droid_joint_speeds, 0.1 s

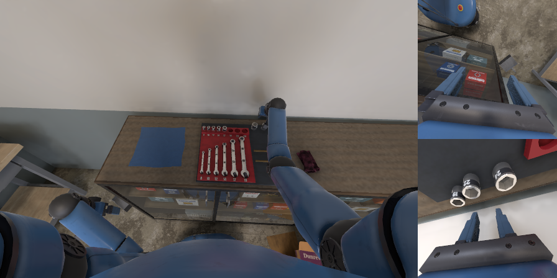R joints 13 40 61 2 -67 -2, 771 -370 1080, 56 -10 -82, 19 98 2, 38. L joints 54 -8 123 6 -110 -52, 277 449 1003, 12 0 -99, 0 100 0, 94. Torso joints 825. Base. Camera 104 -4 1743, 60 -3 -80, -5 -100 0

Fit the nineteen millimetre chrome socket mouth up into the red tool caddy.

[-0.23, 0.03, -0.05, -1.17, -0.36, 2.10, 0.64, 0.00, -0.01, 0.02, 0.00, 0.00, 0.00, 0.00, 0.000, 0.000, 0.000, 0.00]
